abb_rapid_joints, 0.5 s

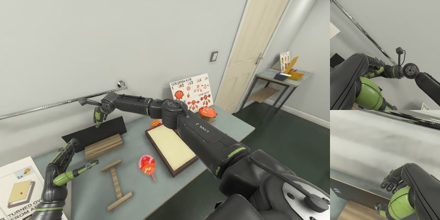R joints 85 3 -88 48 76 -44 53, 675 87 171, -4 46 -89, 100 8 0, 30, tips 15 25 124, 21 70 125, 4 72 125, -12 71 121, -27 74 109. L joints -13 15 -6 133 49 -15 49, 423 108 255, 47 -88 10, -83 -48 -29, 96, tips 15 12 123, 21 -106 124, 4 -106 125, -13 -107 122, -28 -104 102. Torso joints 380. Base. Camera 99 -40 603, 70 -38 -60, -47 -88 0
T_ROB_R: MoveAbsJ [84.7,3.3,-87.6,48.2,76.2,-43.8,53.3], vmax, fine, tool0;
T_ROB_R: g_MoveTo 30.5;
T_ROB_R: Set_thumb [15.2,25.5,123.8];
T_ROB_R: Set_index [20.9,69.9,125.3];
T_ROB_R: Set_middle [3.6,72.0,125.0];
T_ROB_R: Set_ring [-12.3,70.8,121.2];
T_ROB_R: Set_little [-27.5,73.7,109.2];
T_ROB_L: MoveAbsJ [-13.4,15.4,-6.1,133.3,49.3,-14.6,48.5], vmax, fine, tool0;
T_ROB_L: g_MoveTo 96.0;
T_ROB_L: Set_thumb [15.0,12.0,123.1];
T_ROB_L: Set_index [21.1,-105.6,124.2];
T_ROB_L: Set_middle [4.0,-106.2,125.3];
T_ROB_L: Set_ring [-12.6,-106.9,121.5];
T_ROB_L: Set_little [-28.1,-104.4,102.2];
Set_torso [380.5];
Set_base [0.0,0.0,0.0];

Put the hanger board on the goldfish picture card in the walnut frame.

T_ROB_R: MoveAbsJ [82.5,-0.6,-87.0,41.9,76.4,-41.9,50.3], vmax, fine, tool0;
T_ROB_R: g_MoveTo 32.2;
T_ROB_R: Set_thumb [15.4,23.3,124.6];
T_ROB_R: Set_index [21.0,70.2,125.2];
T_ROB_R: Set_middle [3.6,71.4,124.7];
T_ROB_R: Set_little [-27.5,73.6,109.2];
T_ROB_L: MoveAbsJ [-13.4,15.4,-6.1,133.3,49.4,-14.6,48.5], vmax, fine, tool0;
Set_base [0.0,0.1,0.0];
